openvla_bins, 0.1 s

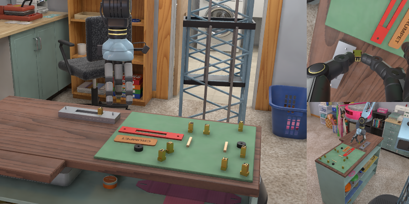R -115 -37 1346, -1 96 29, 11 29 -95, 8, tips 0 -17 175, 30 95 177, 0 14 177, -30 95 176. Camera 1359, 3 -94 -35

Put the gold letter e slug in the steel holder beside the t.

112 127 137 128 147 136 0 128 128 128 128 128 128 128 128 128 128 128 128
